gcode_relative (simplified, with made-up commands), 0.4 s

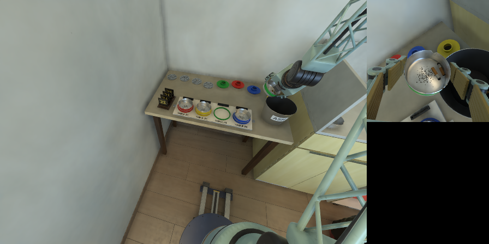R 875 -116 208, 71 -8 -70, -52 -74 -43, 98. Base. Camera 53 230 758, 60 16 -79, 26 -97 0

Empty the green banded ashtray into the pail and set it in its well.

G91 G1 X-31.7 Y-74.1 Z11.3 A14.2 B-0.1 C-19.6 S88.4
